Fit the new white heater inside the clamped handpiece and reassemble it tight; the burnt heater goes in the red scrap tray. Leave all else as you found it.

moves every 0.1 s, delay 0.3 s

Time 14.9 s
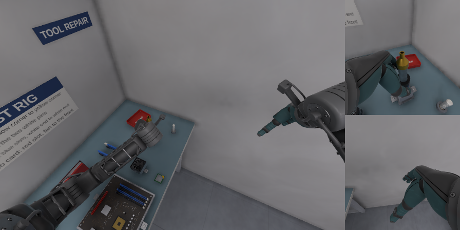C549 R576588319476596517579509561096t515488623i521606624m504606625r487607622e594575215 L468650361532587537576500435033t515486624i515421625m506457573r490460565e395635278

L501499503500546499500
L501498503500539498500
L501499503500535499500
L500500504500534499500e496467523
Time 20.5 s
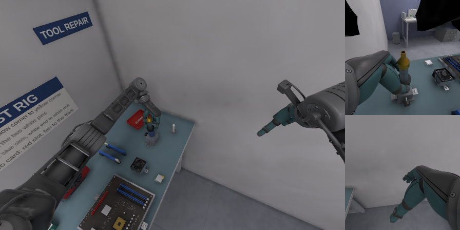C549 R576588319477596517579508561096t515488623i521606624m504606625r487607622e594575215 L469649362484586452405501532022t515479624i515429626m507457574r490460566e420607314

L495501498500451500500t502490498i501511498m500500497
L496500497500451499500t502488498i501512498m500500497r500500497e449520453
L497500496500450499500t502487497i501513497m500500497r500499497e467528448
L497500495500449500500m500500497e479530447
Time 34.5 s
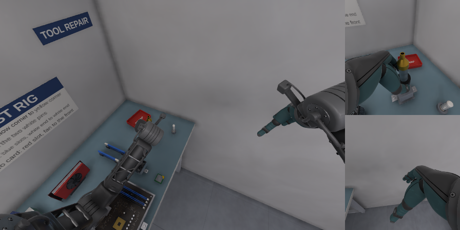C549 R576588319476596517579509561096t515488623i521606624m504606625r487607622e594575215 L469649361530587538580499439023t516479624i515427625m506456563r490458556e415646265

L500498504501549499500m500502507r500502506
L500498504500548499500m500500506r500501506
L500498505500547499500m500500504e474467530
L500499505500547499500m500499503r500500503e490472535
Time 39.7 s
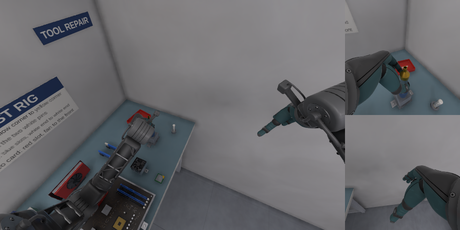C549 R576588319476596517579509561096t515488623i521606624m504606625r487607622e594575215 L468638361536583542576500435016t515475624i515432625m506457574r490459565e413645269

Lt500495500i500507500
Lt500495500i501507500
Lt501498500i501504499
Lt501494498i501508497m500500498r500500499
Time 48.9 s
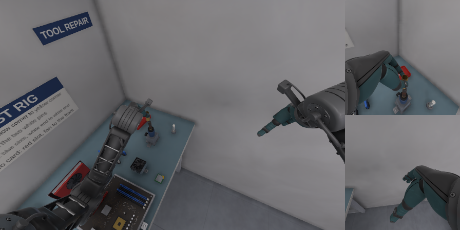C549 R576588319476596517579508561096t515488623i521606624m504606625r487607622e594575215 L466620360541583539569501428005t515467625i515439626m507456566r490459559e418644274

L473535491500497500500
L479546493500497500500e479507455
L485550495500498500500e482504457
L489551497500498500500e487502460
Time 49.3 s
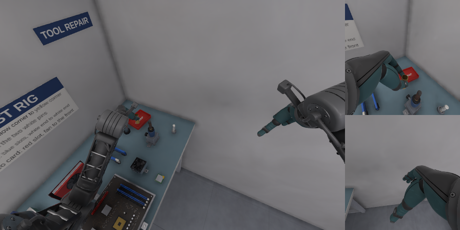C549 R576588319476596517579509561096t515488623i521606624m504606625r487607622e594575215 L454624357539583540572500430005t515467625i515439626m507456566r490459559e412645268

L492552497e492500465
L495549498500499500500e494499472
L497543499e497499479
L498534500e499500485
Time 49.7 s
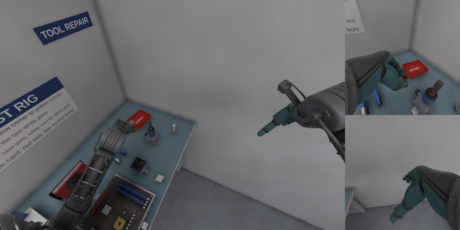C549 R576588319476596517579509561096t515488623i521606624m504606625r487607622e594575215 L447648354538583542574500433005t515467625i515439626m507456566r490459559e404647246

L499527500e500500490
L500519499e498499495
L500512500e494498500
L500506501e493498502
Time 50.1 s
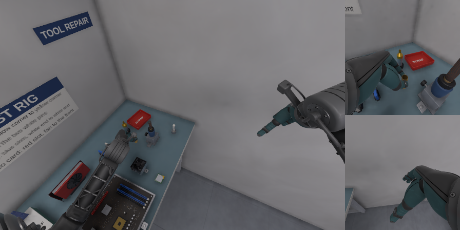C549 R576588319476596517579509561096t515488623i521606624m504606625r487607622e594575215 L446663354538583542574500433005t515467625i515439626m507456566r490459559e403647240

L500503500e496499501
hold
hold
Lt501492498r500499500
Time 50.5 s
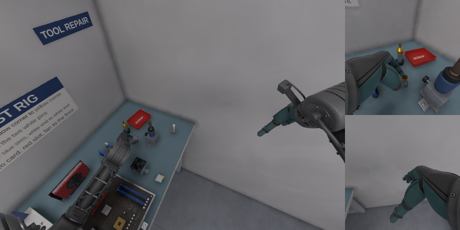C549 R576588319476596517579509561096t515488623i521606624m504606625r487607622e594575215 L446667354538583542574500433005t515467625i515439626m507456566r490459559e401646239

Lt501496499i501504499
Lt500501500i500499500r500501500
Lt500503500i500498500r500501500
Lt500504500i499496500
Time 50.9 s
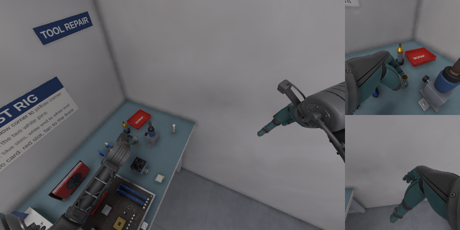C549 R576588319476596517579509561096t515488623i521606624m504606625r487607622e594575215 L446667354538583542574500433005t515468625i515438626m507456566r490458559e401646239

Lt500509499i499491499m500500502r500500502
Lt500507500i500493500m500499503r500500504
Lt500504500i500496500m500499504r500501505
Lt500501500m500499503r500501504
Lr500500503
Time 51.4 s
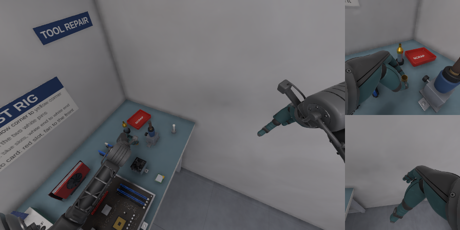C549 R576588319476596517579509561096t515488623i521606624m504606625r487607622e594575215 L446667354538583542574500433012t515472625i515434626m507456567r490459559e401646239

Lm499500502
L497495497
L493488493t500498500i500502500m500501503
L494481491m500500502
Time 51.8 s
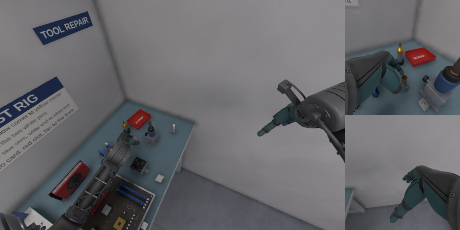C549 R576588319476596517579509561096t515488623i521606624m504606625r487607622e594575215 L446667354538583542574500433019t515476624i515430626m507455571r490460565e401646239

L500474493500501500500m500500502
L510466499500502500500m500500501e501500515
L520460505500503500500e506502528
L527457508500503500500e514504537
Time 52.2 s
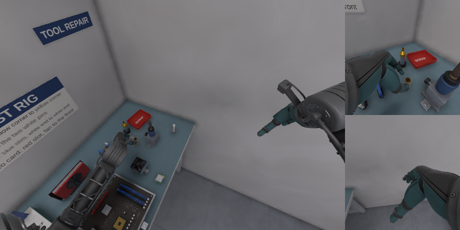C549 R576588319476596517579509561096t515488623i521606624m504606625r487607622e594575215 L444660351538583542574500433016t515475624i515431626m506456574r490460566e399645238

L530459509500504500500e519504541
L529466510500504500500e520501538
L526477510500503500500e518499532
L522489510
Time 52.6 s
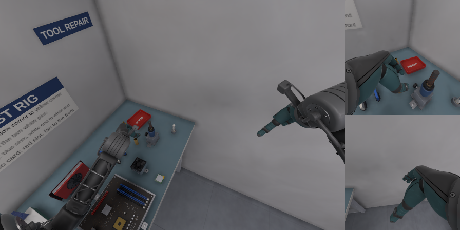C549 R576588319476596517579509561096t515488623i521606624m504606625r487607622e594575215 L453644353540582540571500430016t515475625i515431626m506456574r490460566e402646247

L518499511500501499500t500499500i500503500
L514504511t500495500i500506500
L512506511i500507500
L508504508t500495500i500507500
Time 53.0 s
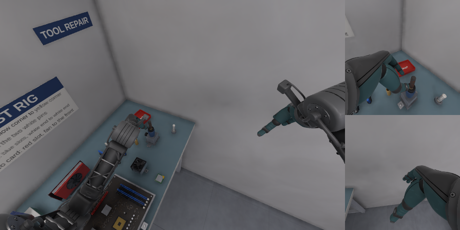C549 R576588319476596517579509561096t515488623i521606624m504606625r487607622e594575215 L464636357541583539569500427016t515475625i515431626m506456574r490460566e410647261

Lt500495500i501507500
Lt500495500i501507500
Lt500495500i501507500
L500501500t500497499i501505498
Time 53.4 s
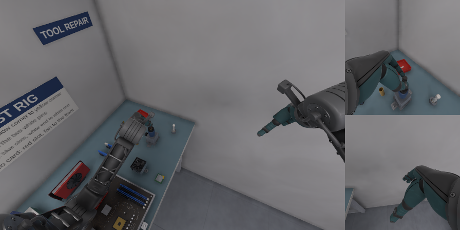C549 R576588319476596517579508561096t515488623i521606624m504606625r487607622e594575215 L468638361542582539568500427007t515469625i515439626m506456574r490460566e414647264

Lt500492497i501509496m500500497r500500498
Li501508496r500500497
Lt501489497i502510497m500500497
Lt501490498i502510498m500500497r500500497
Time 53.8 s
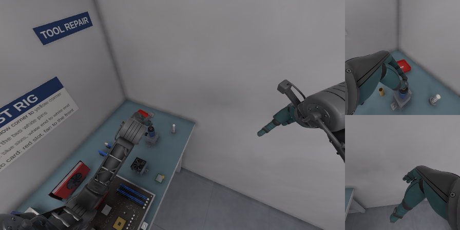C549 R576588319476596517579509561096t515488623i521606624m504606625r487607622e594575215 L468638361542582539568500427004t515468625i516443627m506456574r490460566e414647264

L500497500m500500497r500500497
L500492500
L500483501m500500497r500499497
L499476502499500501500e504494518
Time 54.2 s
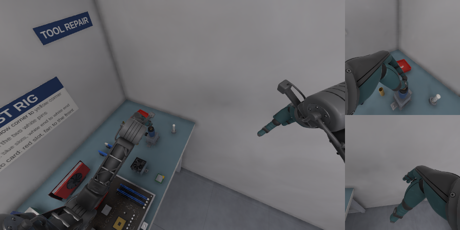C549 R576588319476596517579509561096t515488623i521606624m504606625r487607622e594575215 L468637361542582539568500427003t515467625i517443627m506456569r490459561e414647264

L495475507497499503500
L490478513495498505500m500500497r500499498
L483489521493498506500
L478503528492498507500
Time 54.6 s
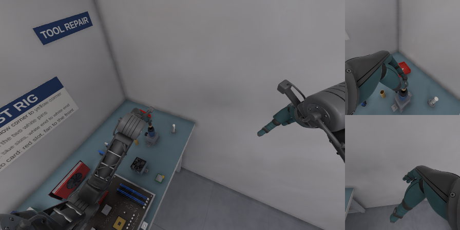C549 R576588319476596517579509561096t515488623i521606624m504606625r487607622e594575215 L468630362541583538569500427003t515468625i517443627m506456567r490459559e416646269

L473515533492497508500
L473523533492497508500e492489517
L474528532493497507500
L474531531494497507500
